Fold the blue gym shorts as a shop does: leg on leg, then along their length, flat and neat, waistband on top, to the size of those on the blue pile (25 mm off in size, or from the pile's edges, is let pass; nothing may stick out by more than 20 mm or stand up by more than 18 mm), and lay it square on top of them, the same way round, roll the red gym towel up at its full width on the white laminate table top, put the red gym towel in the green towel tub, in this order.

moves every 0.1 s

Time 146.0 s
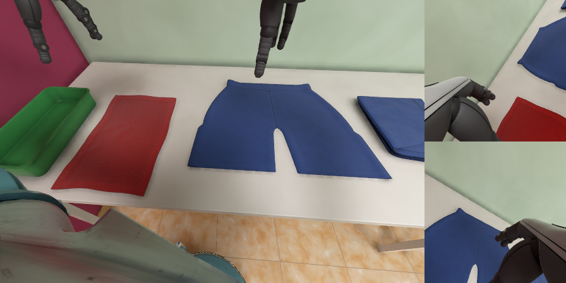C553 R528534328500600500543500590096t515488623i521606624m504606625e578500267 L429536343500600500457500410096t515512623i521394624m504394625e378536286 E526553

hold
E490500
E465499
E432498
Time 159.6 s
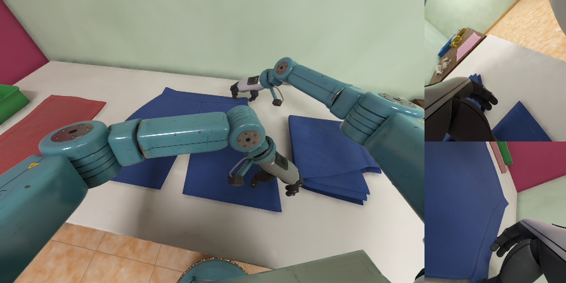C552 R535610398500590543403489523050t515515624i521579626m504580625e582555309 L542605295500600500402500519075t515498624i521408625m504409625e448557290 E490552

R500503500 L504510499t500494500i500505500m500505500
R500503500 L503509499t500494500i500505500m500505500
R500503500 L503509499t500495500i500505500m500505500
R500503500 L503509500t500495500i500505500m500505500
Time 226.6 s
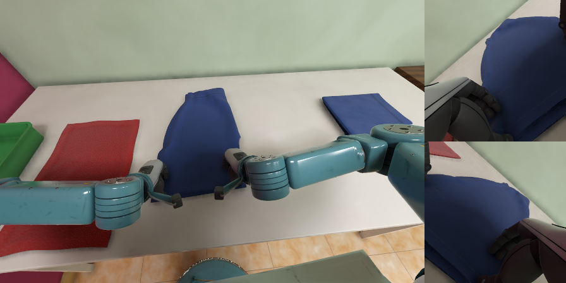C552 R515614310493600501483498599040t515519624i521574626m504574625e595566299 L466615302507600503517502402040t515481624i521426625m504426625e394565267 E490552

R500503500 L500504500
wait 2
Rt500502500i500498500m500498501 Lt500498500i500502500m500501501
R500503501t501506499i500496499m500499500 L500503501t501493499i500505499m500501500
R500503502t501513498i500492498m500496499 Lt501484497i500510498m500504499
R500503502t502522495i499486497m500493498 L500504502t502473493i500516496m500508498
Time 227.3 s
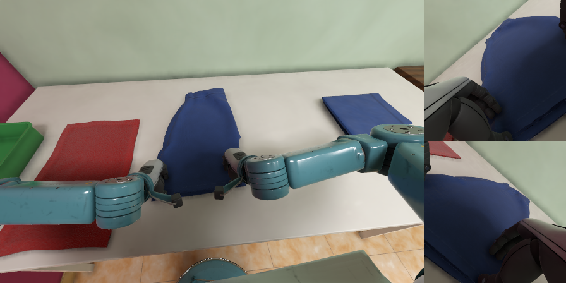C552 R515614310493600500483498599032t515524624i521570625m504572625e595566299 L466615302507600503517502402031t515475623i521431624m504428624e394565267 E490552

R500502502t502527491i499483495m500491497 L500503502t503472490i499518495m500511497
R500502502t502523492i499485496m500490498 L499502501t502480492i499514496m500510498
R499502502t501512496 L499502501t501489496m500507499
Rt500506499i500494499 L499503501499500500500t501493499i500509498m500505500
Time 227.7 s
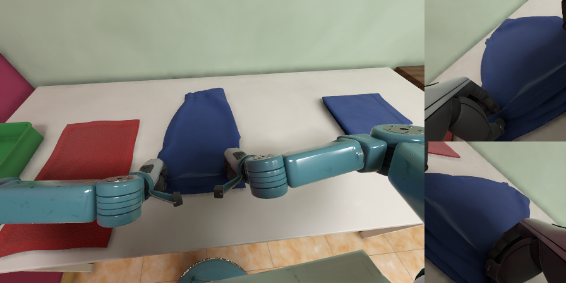C552 R515615311493600501483498599001t517544619i520558622m504562622e595566299 L466615303507600504517502401003t516457619i520440623m504437623e394565267 E490552

R500502502t500505499m500497500 L500503501t501494499i500508498
R500502502t500503500i500495499m500498501 L499504501t501495499i500508498m500504500
R500503502t499501500i500496499 L499504502t500496499i500507499m500504500
R499503503i500496500 L499504502
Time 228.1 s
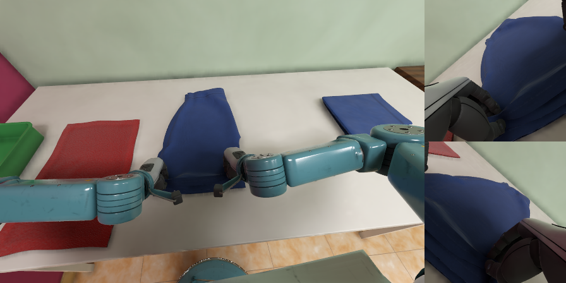C552 R515615312493600501483498599001t517543620i520557623m504560623e595567300 L466615304507600503517502401003t516458620i521442624m504439624e394564267 E490552

Rt500503499i500495499m500498500 L499504502t501492498i500508498m500505499
R500503503t500508498i500493498m500497500 L499504502t501488496i499510496m500506498
R500503503t501512496i500491497m500496500 L499504502t501485494i499512495m500507498
R500503503t501519492i500486495m500494499 L499503502t502481491i499515493m501508497
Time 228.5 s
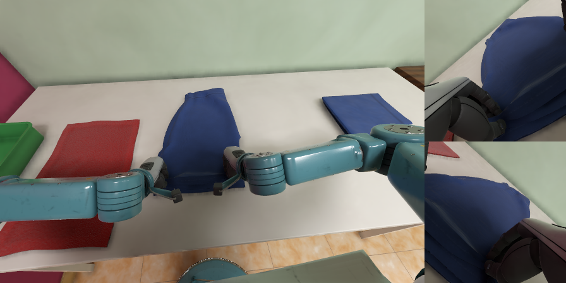C552 R515615313493600501483498599000t517543621i520556624m504557623e595566300 L466615304507600503517502401002t516458621i520442624m504441624e394564268 E490552

Rt501520490i500484493m500494498 L499503502t502480491i500517493m501508497
R500503502t502522489i499483493m500494498 L499504502t503479490m501508497
Rt502523489m500494498 Lt502478490i499518493m500509497
Ri497483492 Li497518492
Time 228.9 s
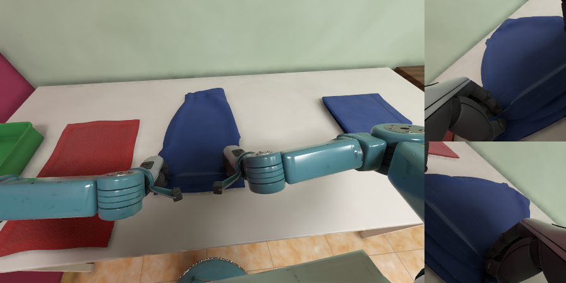C552 R514615313493600501483498599000t517544621i522555624m504554623e595566300 L466615305507600503517502401001t518458621i523443624m505442624e394564268 E490552

Rt502523489i498482492m501494498 Lt502477489i497519492m500509496
Rt503523488i500481491 Lt502476489m500510496
R501504500 L499504500i498520491
Rt504524488i501480491
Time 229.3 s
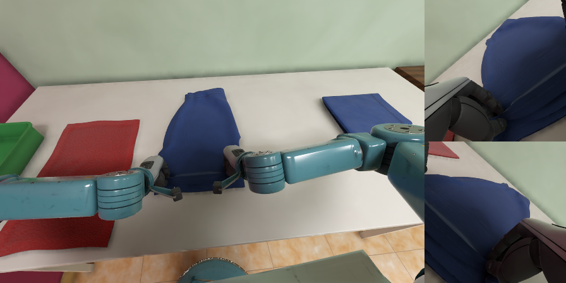C552 R514615313492600501483498599000t515544621i519556624m504554623e595566300 L466615305507600503517502401000t518457622i524443625m504443624e394564268 E490552

Lt501475488m501510496
Rm500493497 Li496521491
Rm500493497
Lt502475487m501511495
Lt502474487i498522490
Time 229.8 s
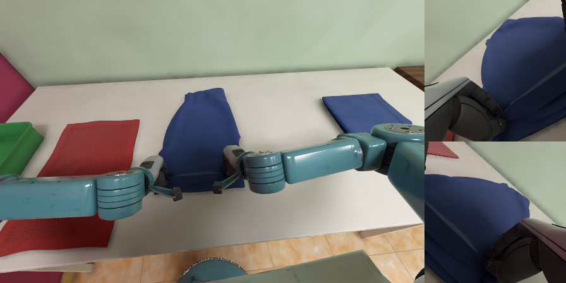C552 R514615314492600501483498599000t517544622i522555624m504553623e595566300 L466614305507600503517502401000t517457622i521443625m504443625e394564268 E490552

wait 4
Ri498480491
Rt502524487
hold
Rt503525487
Rm501494497
hold
Ri499479490
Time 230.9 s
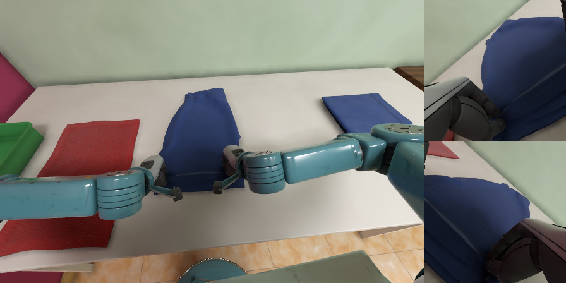C552 R514615313492600501483498599000t516544622i520555625m504553623e595566300 L466614305507600503517502401000t515457622i518442625m504444625e394564268 E490552

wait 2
Rm500493497
hold
R500504499t501523488i497482491m500494497 Lt503476489i502521491m500509496
Rt500512495i497490496m500499499 L499504498t502487495i502513495m500505498
